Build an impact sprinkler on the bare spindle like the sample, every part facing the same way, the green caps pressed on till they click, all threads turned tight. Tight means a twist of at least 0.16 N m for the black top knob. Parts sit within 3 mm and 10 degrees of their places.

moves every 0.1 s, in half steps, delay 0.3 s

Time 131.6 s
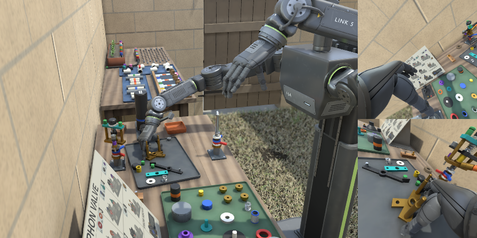C524 R469666536520596480435498424060t513490603i512589604m504536563r491533556l482532550e536607601 L538565433500600500596500529080t513510603i518411604m503410605r489410602l476412586e632545436

Rm501501499
hold
hold
Rm501500500
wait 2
Rm500499501
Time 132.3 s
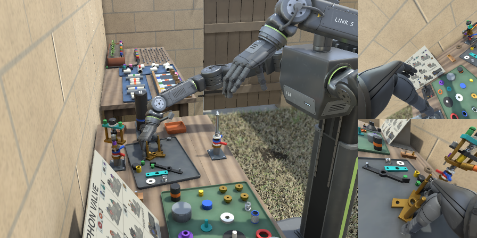C524 R469666536521596480435498424059t513491603i512589604m505537562r491534555l482532550e536607601 L538565433500600500596500529080t513510603i518411604m503410605r489410602l476412586e632545436

hold
Rt499506503i500494502
Rt499511502i500490501
Rt499510501
Rt499508501i500499500
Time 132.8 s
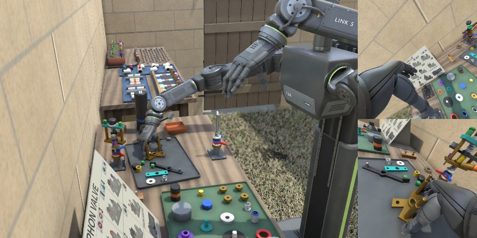C524 R469666536520596480435498424058t513492603i512588604m506536563r491534555l482532550e536607601 L538565433500600500596500529080t513510603i518411604m503410605r489410602l476412586e632545436

Rt499508501
Ri500491501m500500499
Rt500515502i501483501m500500498r500500498l500500498
Rt500523502i501477501m500500497
Rm500500497r500500497l501500498
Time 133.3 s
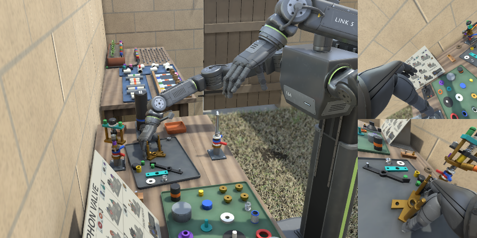C524 R469665536521596480435498424053t513494604i512584605m506536563r491534555l482532550e536607601 L538565433500600500596500529080t513510603i518411604m503410605r489410602l476412586e632545436

Ri501481500m500500497l501500498
Rm500500497r500500498
Rm500500497r500500498l500500498
hold
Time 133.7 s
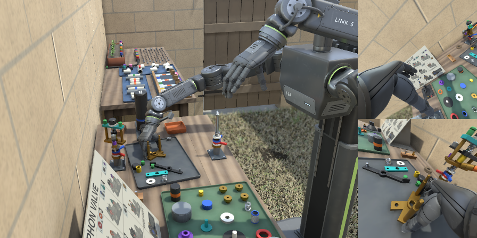C524 R469665536521596480435498424051t513494604i512579605m506536560r491534553l482532548e536607600 L538565433500600500596500529080t513510603i518411604m503410605r489410602l476412586e632545436

Rm500500497r500500498l500500498
hold
R504504503m500500498r500500498l500501498
R504500503
R502496502m500501499r500501498
R502490502
R502484502
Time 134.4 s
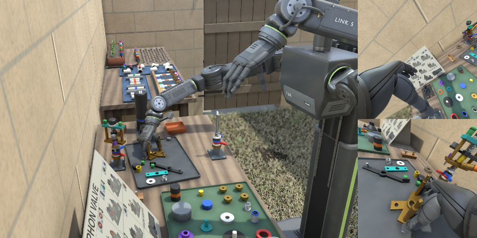C524 R469665536521596480435499424051t513494604i513579605m506537554r492534550l482533545e536607600 L538565433500600500596500529080t513510603i518411604m503410605r489410602l476412586e632545436

R504476501
R504470501
R504468503
R504470503
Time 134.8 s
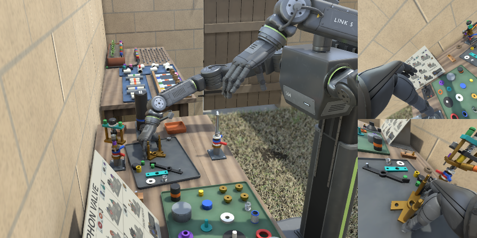C524 R469665536521596480435498424051t513495604i513580605m506538553r492534548l482534544e536607601 L538565433500600500596500529080t513510603i518411604m503410605r489410602l476412586e632545436

R504478503
Rt502523501m500500499r500501499l500501499
hold
hold
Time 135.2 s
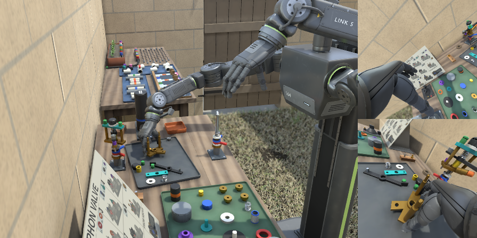C524 R469661536520596480435498424051t512495604i513580605m506538553r492534548l482534544e536605603 L538565433500600500596500529080t513510603i518411604m503410605r489410602l476412586e632545436

hold
hold
hold
R503496505
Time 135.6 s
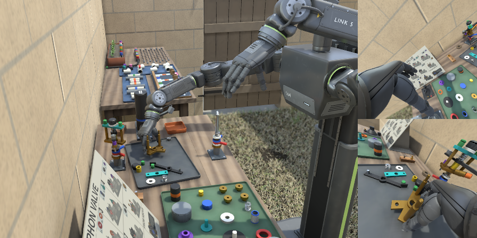C524 R469659536520596480435498424051t513496604i512580605m506538553r492535547l482534543e535604604 L538565433500600500596500529080t513510603i518411604m503410605r489410602l476412586e632545436

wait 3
R508474501502504498500
R514450502503508496500
R526420502503520496500
R540398503502532498500e499416567
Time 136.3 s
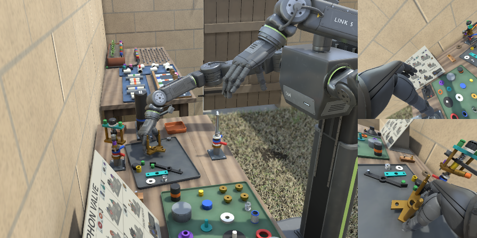C524 R469659536520596480435498424051t513496604i512580605m506538553r492535547l482534543e535604604 L538565433500600500596500529080t513510603i518411604m503410605r489410602l476412586e632545436

R556378506500544500500e507392578 Le494502501
R570364506500550500500
R582358508498556500500i501479500r500501500l500501500
R592360508498558500500
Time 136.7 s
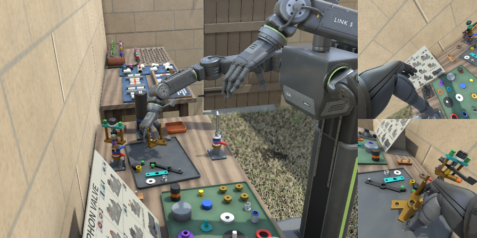C524 R472649536520596479428500430051t513496604i512580605m506538553r492535547l482534543e535596611 L538565433500600500596500529080t513510603i518411604m503410605r489410602l476412586e632545436

R610378507498560500500
R629402508500560500500
R647436509500558500500e524436516
R655464508500558500500e516448503
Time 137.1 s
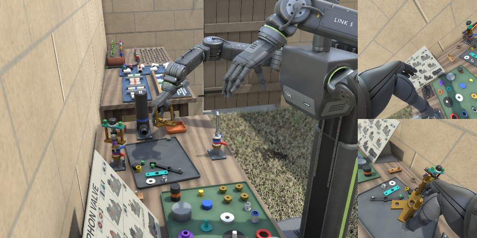C524 R484628537513596475411500454051t513496604i512580605m506538553r492536547l482535543e538577624 L538565433500600500596500529080t513510603i518411604m503410605r489410602l476412586e632545436

R653484508500554500500e511444482
R643494506500550500500e513426462
R625498507500542500500e519412446
R607500506500536498500e525408439
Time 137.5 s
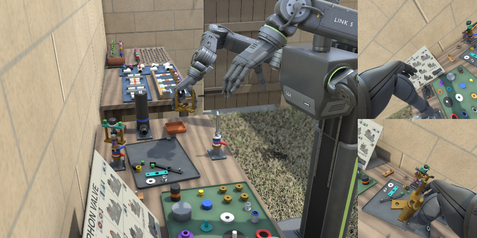C524 R509615538502596471401499490051t513496604i512580605m506538552r492536547l481535543e543564628 L538565433500600500596500529080t513510603i518411604m503410605r489410602l476412586e631545435

R584504506500530498500e527418440
R564508507502522498500e524434445
R537508506502514498500e517458462
R520504503
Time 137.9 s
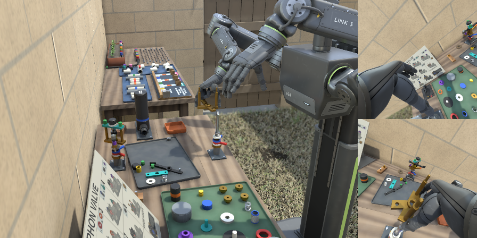C524 R526615538496595470401499511051t513496604i512580605m506538552r492536547l481535543e545554622 L538565433500600500596500529080t513510603i518411604m503410605r489410602l476412586e631545435

hold
hold
hold
Rt500521501i502478501
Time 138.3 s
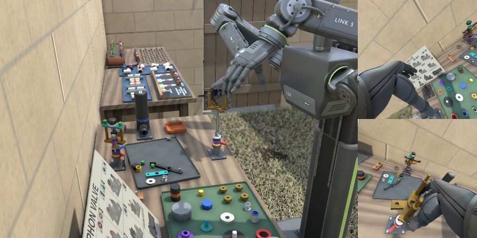C524 R534616539493596471402500521051t513496604i512580605m506538552r492536547l481535543e549545615 L538565433500600500596500529080t513510603i518411604m503410605r489410602l476412586e631545435

R502500502
R500504498e504494489
R498508498500502500500e505490483
R498508498e507486481
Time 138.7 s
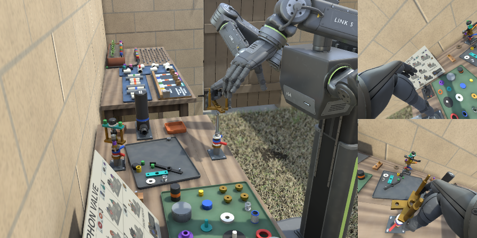C524 R535616539494596472402500521051t513496604i513580605m506538552r492536547l481535543e549545614 L538565433500600500596500529080t513510603i518411604m503410605r489410602l476412586e631545435

R500508500e505490485
R502510502e502496490
R501512504
R504514503
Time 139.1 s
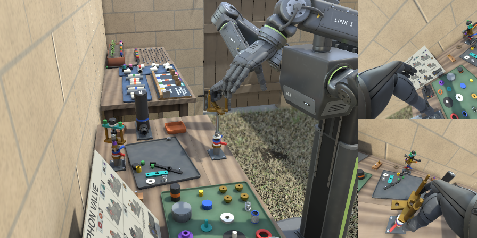C524 R534618538494596472402500522051t513496604i513580605m506538552r492536547l481535543e549543613 L538565433500600500596500529080t513510603i518411604m503410605r489410602l476412586e631545435

R502516502
R502518502
R502524502
R504528503
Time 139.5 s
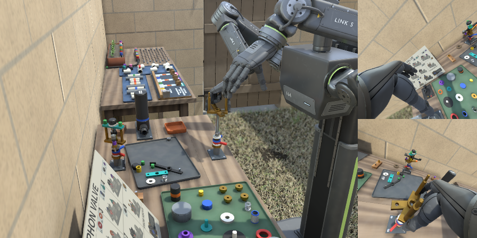C524 R534620538493596472402500522051t513496604i513580605m506538552r492536547l481535543e549543611 L538565433500600500596500529080t513510603i518411604m503410605r489410602l476412586e631545435

R504534503t502521501i500478500
R502540502
R502546502
R502552502e480528476
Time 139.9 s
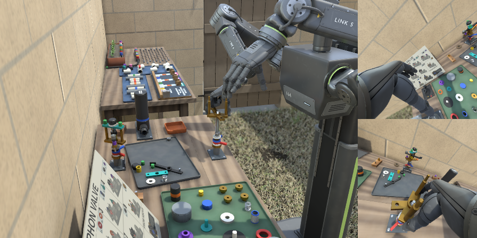C524 R534624538493596472402500522051t512496604i513580605m506538552r492536547l481535543e548545610 L538565433500600500596500529080t513510603i518411604m503410605r489410602l476412586e631545435

R502552502e482528475
R502548502
R502540502
R502530502
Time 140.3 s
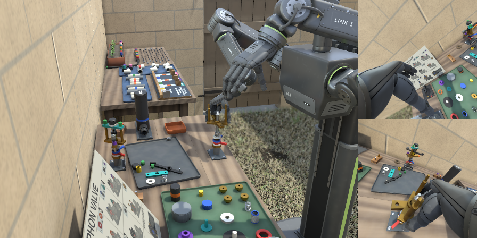C524 R534632538494596472402500522051t513495604i511580605m506538552r492536547l481535543e544549607 L538565433500600500596500529080t513510603i518411604m503410605r489410602l476412586e631545435

R502522502
R502514502
hold
hold
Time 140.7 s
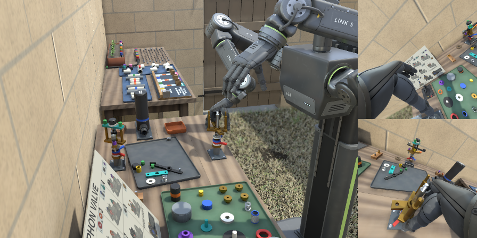C524 R534639538494596472402500522051t513495604i511580605m506538552r492536547l481535543e542554604 L538565433500600500596500529080t513510603i518411604m503410605r489410602l476412586e631545435

hold
hold
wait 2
R500500502t499522501i502479500
hold
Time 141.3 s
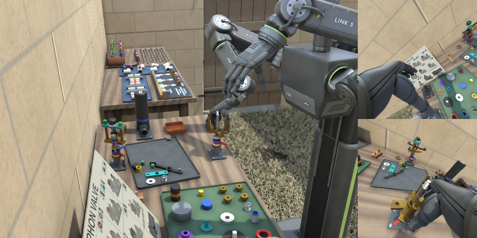C524 R534640538494596472402500522051t514495604i511580605m506538552r492536547l481535543e541555603 L538565433500600500596500529080t513510603i518411604m503410605r489410602l476412586e631545435

hold
hold
R502500502t500511501i501489501
Rt501500500i499500500
Rt500499500i500501500
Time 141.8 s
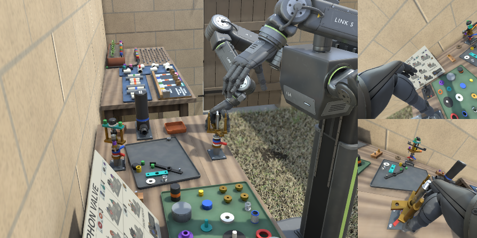C524 R534641538493596472402500522051t513495604i512580605m506538552r492536547l481535543e541555603 L538565433500600500596500529080t513510603i518411604m503410605r489410602l476412586e631545435

Rt500499500i500502500
R502500502t500499500i500502500
Rt500498500i500502500
Rt500496499i500507499m500499504r500498502l501498502
Ri501506499m500500505r500498504l500499502
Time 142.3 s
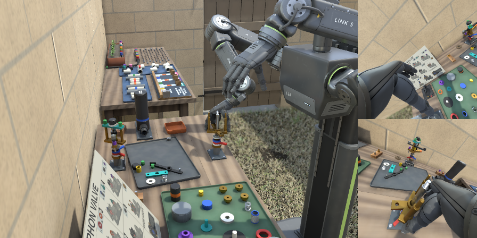C524 R534641538493596472402500522055t513493604i512582605m506538552r492536547l481535543e541555603 L538565433500600500596500529080t513510603i518411604m503410605r489410602l476412586e631545435

Rt500498500m500500505r500498507l500498505
Rm500500505l500500503
Rm500500504r499500505l500500502
Rt500501500m500499504r499500504l501499503
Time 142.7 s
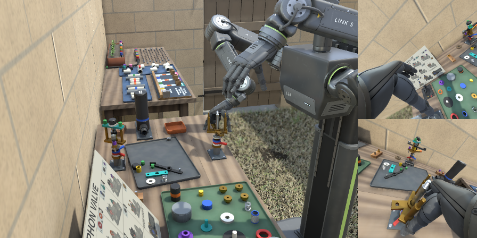C524 R534641538494596472402500522062t513489603i512589604m506537556r492534550l482534544e541555603 L538565433500600500596500529080t513510603i518411604m503410605r489410602l476412586e631545435

R502494502m499500503
R501486504m499500503
R498480512l500500501
R494474525m500500501r500500499
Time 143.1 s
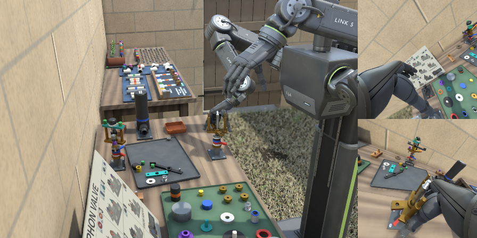C524 R534641538493596472402500522062t513489603i513590604m506536561r491534556l482533549e541555603 L538565433500600500596500529080t513510603i518411604m503410605r489410602l476412586e631545435

R489476539m500500499e514482549
R488480549r501500498e517484558
R488488545
Rr500500499
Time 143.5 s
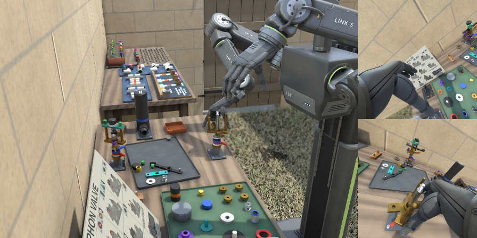C524 R533638540493596472402500522061t512489603i513590604m505537564r491534557l482533550e542554606 L538565433500600500596500529080t513510603i518411604m503410605r489410602l476412586e631545435

R498498514
hold
hold
hold
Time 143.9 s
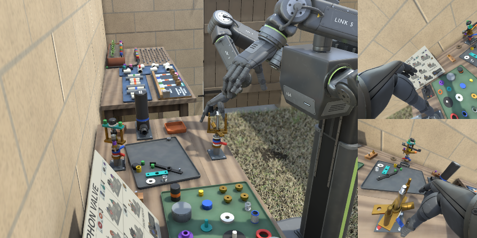C524 R531636546494596472402500522061t512489603i513590604m505537562r492534556l482533550e544552614 L538565433500600500596500529080t513510603i518411604m503410605r489410602l476412586e631545436

R488486510504502499500t500505502i500497501
R471472517507504497500t500510502i500492502
R449454526511506498500t500513501i500489501
R436442532513508496500t500511500i500488501
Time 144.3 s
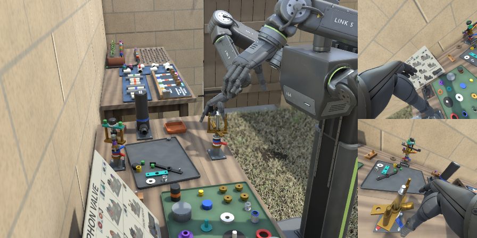C524 R531636546494596472402500522061t512489603i513589604m505537562r491533556l482533550e544552614 L538565433500600500596500529080t513510603i518411604m503410605r489410602l476412586e631545436

R421428537517510495500t500509499i500489500
R412420542519510495500t500510500i500488500e530466525
R409418543519510495500t500514500i500489500e528470517
R414422540519510495500t500512500i500489500
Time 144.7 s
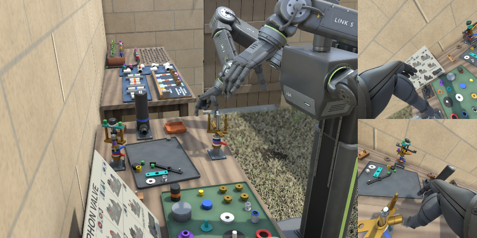C524 R521627551495598479403500526038t513505605i513575606m505537562r491533556l482533550e549548620 L538565433500600500596500529080t513510603i518411604m503410605r489410602l476412586e631545436

R423430535517510495500t500501500i500498500
R434440531515508496500t500505499i500492499m501500499r500500499l500500499
R447452527511506498500t500501500i500496500m501500500r500501500l501500500
R460462522508504499500t500504500
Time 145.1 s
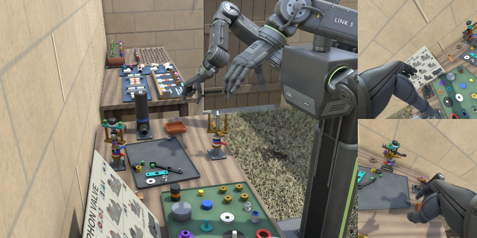C524 R507615558497599490405501532020t513517605i513563606m505536562r491533556l482533550e553543623 L538565433500600500596500529080t513510603i518411604m503410605r489410602l476412586e631545435

R475476514t500504499i500496499
R488486508504502501500t501512498i501488497m500500498r500500498l500500498
Rt500501500i500501500m499500500r500499500l499500500
Rt500497501
